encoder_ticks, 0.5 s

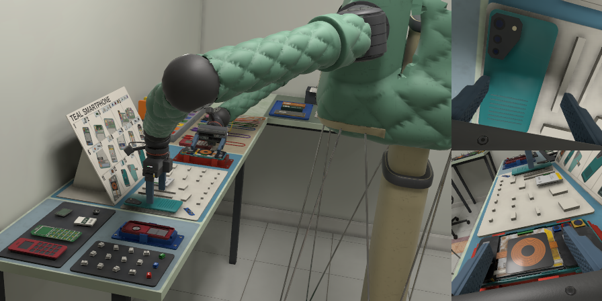R joints 42 60 -83 107 149 -35 73, 569 -155 48, -1 95 -31, 100 1 0, 90. L joints 79 56 -114 116 68 -63 66, 606 280 40, 0 -1 -100, 0 -100 1, 92. Torso joints 831. Base. Camera 93 1714 723, 20 -92 -33, -97 -23 7
2529,2733,1109,3271,3740,1648,2873,90,2945,2688,756,3369,2823,1328,2801,92,831,0,0,2048

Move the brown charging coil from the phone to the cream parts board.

2539,2731,1090,3269,3716,1661,2890,90,2935,2565,772,3397,2752,1288,2958,58,830,0,0,2048
